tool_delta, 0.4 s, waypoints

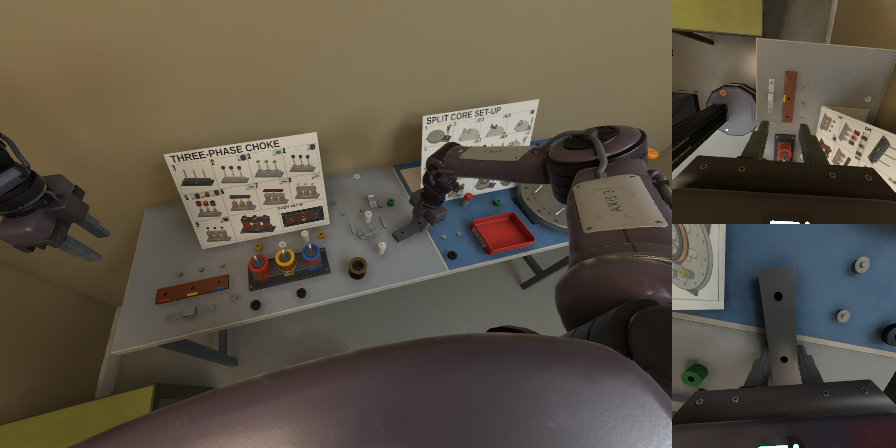R 283 693 480, 1 100 0, 50 0 -87, 34. L -440 396 230, 0 100 0, -23 0 97, 41. Base. Camera 710, 0 82 57, 100 0 0

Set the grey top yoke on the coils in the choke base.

R496500432500499500489 L499500500500500500500 B500500500
